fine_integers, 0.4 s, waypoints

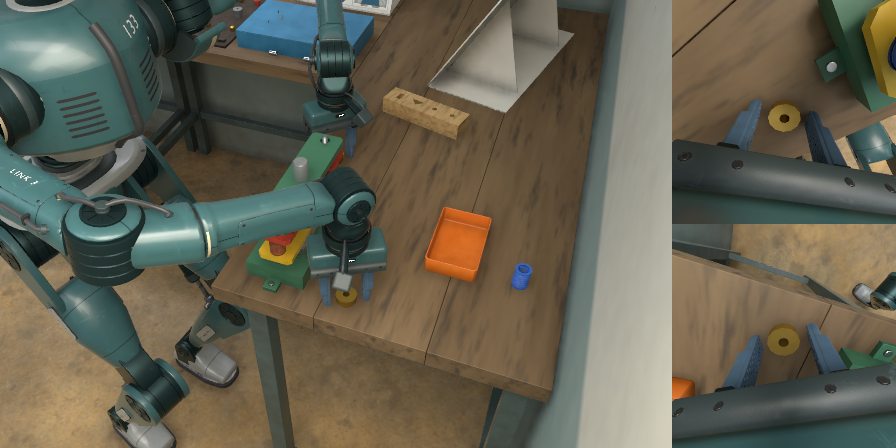R 519 29 15, -1 0 -100, -74 -67 1, 52. L 312 312 16, -1 0 -100, -54 -84 1, 52. Base. Camera 845 -474 765, -40 59 -70, 84 55 -2
51878,2896,1514,28718,-12694,-214,5182,31163,31227,1599,30102,-8876,-155,5182,0,0,0

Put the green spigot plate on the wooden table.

53291,-3286,12057,28725,-12700,-204,7982,32000,28993,12582,28844,-12367,-92,7982,0,6,-3
